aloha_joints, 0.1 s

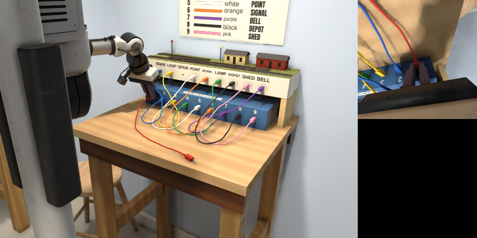R joints -75 90 90 96 -79 -66 -24, 811 244 45, 44 0 -90, -1 100 0, 11. Torso joints 630. Base. Camera -59 -447 407, 77 50 -38, 55 -84 1
[-1.316, 1.562, 1.573, 1.684, -1.384, -1.152, -0.413, 0.10, 0.630, 0.000, 0.000, 0.000]

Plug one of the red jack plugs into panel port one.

[-1.315, 1.562, 1.573, 1.683, -1.384, -1.152, -0.413, 0.23, 0.630, 0.000, 0.000, 0.000]
